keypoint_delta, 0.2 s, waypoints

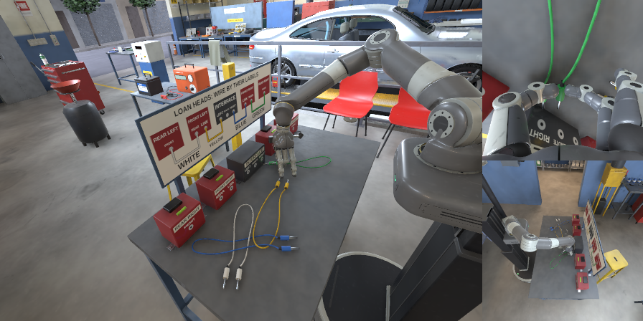R 145 649 868, -4 100 -8, 17 -7 -98, 8, tips 0 -18 157, 30 102 174, 0 13 160, -30 103 173. Base. Camera 679, -5 58 81, 100 8 0

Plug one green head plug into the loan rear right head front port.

R494465480493499505489502520t500510495i500499500m500482490r500499500 B500500500
